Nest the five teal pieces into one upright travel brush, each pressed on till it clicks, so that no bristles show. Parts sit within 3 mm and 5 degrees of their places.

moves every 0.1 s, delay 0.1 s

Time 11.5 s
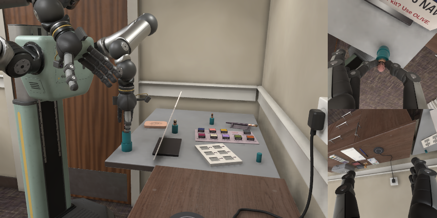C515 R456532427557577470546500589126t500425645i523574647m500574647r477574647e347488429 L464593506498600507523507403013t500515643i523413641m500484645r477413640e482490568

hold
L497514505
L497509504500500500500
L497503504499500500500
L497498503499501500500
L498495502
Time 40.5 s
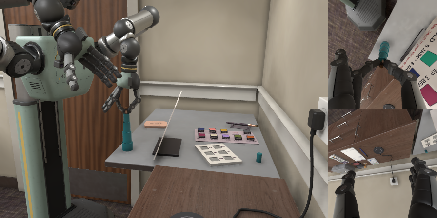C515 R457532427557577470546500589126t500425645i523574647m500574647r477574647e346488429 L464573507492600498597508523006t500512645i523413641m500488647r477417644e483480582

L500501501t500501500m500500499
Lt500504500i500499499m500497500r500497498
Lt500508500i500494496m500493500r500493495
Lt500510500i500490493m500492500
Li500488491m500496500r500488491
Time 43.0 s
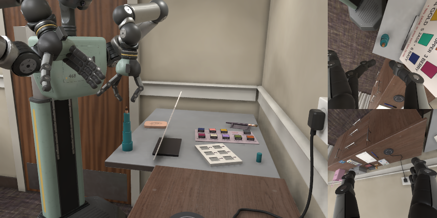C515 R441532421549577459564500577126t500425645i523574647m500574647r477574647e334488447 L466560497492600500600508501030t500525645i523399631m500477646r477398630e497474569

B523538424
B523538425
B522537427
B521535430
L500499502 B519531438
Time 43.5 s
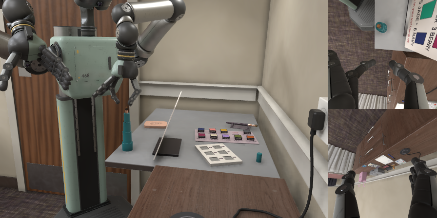C515 R421532418537577448581500558126t500425645i523574647m500574647r477574647e324488468 L464560486492600502597508476030t500525645i523399631m500477646r477398630e511474550

B516527446
B513522456
B509516468
B505510481
hold
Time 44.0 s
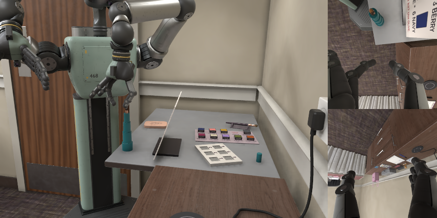C515 R407533419528577442590500544126t500425645i523574647m500574647r477574647e320488487 L462560479492600504591508460030t500525645i523399631m500477646r477398630e519474532

hold
hold
hold
hold
hold
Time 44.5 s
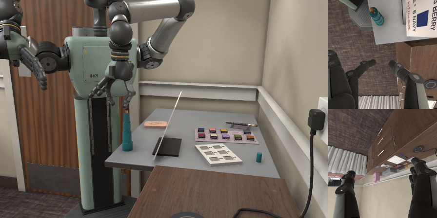C515 R406533419528577442590500543126t500425645i523574647m500574647r477574647e320488488 L461560479493600504591508459030t500525645i523399631m500477646r477398630e519474531

hold
hold
L510502501500497500500
L522505500500494500500
L535508495500491500500
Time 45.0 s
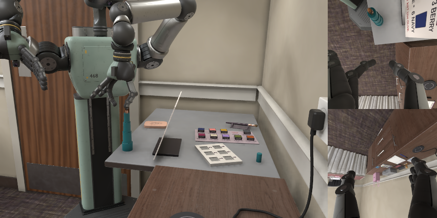C515 R406533419528577442590500543126t500425645i523574647m500574647r477574647e320488488 L464561479493600503592508462030t500525645i523399631m500477646r477398630e521475531

L543509490500489500500e516503509
L547510484500488500500e511500508
L546510480499488500500e508503503
L545510477499488499500
L544510475500488499500
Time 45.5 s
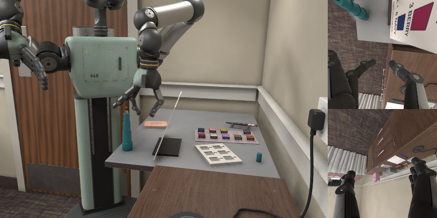C515 R407532419527577442590500543126t500425645i523574647m500574647r477574647e320488488 L487566470492600502598508482030t500525645i523399631m500477646r477398630e529477535

L545510475500488500500
L545511476499488500500
L547511478499487499500
L548510481500487499500
L548511488500487499500
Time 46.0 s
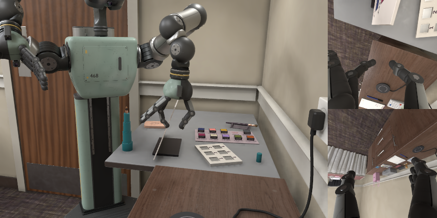C515 R407532419527577442590500543126t500425645i523574647m500574647r477574647e320488488 L512573456492600500600508506030t500525645i523399631m500477646r477398630e531484531

L549512495499487499500
L550512503499487500500
L550511511500486500500
L548511518500487499500
L546511524500487499500
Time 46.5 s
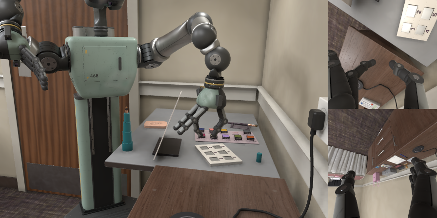C515 R407532419527577442590500543126t500425645i523574647m500574647r477574647e320488488 L539579455493600498595507530030t500525645i523399631m500477646r477398630e536491531

L544511528500488500500
L543510530500488500500
L542510530500488499500e520506522
L542511530500489499500e518506521
L542511528500489500500e516510518
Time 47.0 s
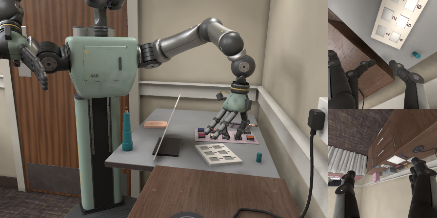C515 R407532419527577442590500543126t500425645i523574647m500574647r477574647e320488488 L564585469494600497586507551030t500525645i523399631m500477646r477398630e550495543

L543513526500488500500e512510513
L545514522500487499500e509514506
L542514516500488499500e506519499
L532515510500491500500
L522513505500494500500
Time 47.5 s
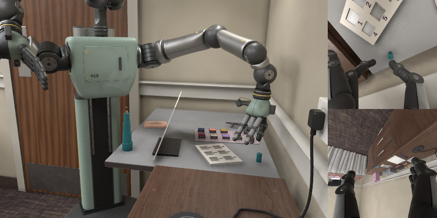C515 R407532419527577442590500543126t500425645i523574647m500574647r477574647e320488488 L587593480495600496572507569030t500525645i523399631m500477646r477398630e557502550

L510507502
L502501501500499499500
L499498501
hold
hold
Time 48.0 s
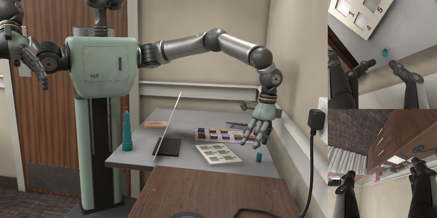C515 R407532419527577442590500543126t500425645i523574647m500574647r477574647e320488488 L591596481496600495570506571030t500525645i523399631m500477646r477398630e557505548

hold
L499500500
L498500500
hold
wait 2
L499501503
